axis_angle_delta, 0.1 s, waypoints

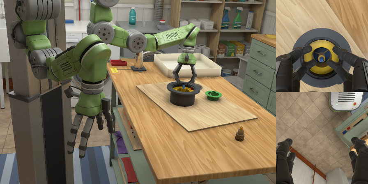R 390 -361 214, -1 1 -100, 0 100 1, 126, tips 18 -74 147, 18 74 147, -18 74 147, -18 -74 147. L 391 460 121, 6 -27 -96, -97 -23 0, 44, tips 18 30 147, 18 -30 147, -18 -21 147, -18 21 147. Base. Camera 839 -1022 696, -40 83 -39, 89 45 5

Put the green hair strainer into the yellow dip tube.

right position: 0.2 -0.1 0.7; rotation: -0.51 -0.86 0.00 0.7
left position: -0.2 0.9 2.0; rotation: -0.02 0.01 -1.00 16.5; gripper: 3.8; thumb: 0.0 -0.4 0.0; index: 0.0 0.3 0.0; middle: 0.0 -0.7 -0.1; ring: 0.0 0.7 -0.1
base: 0.0 0.0 0.1
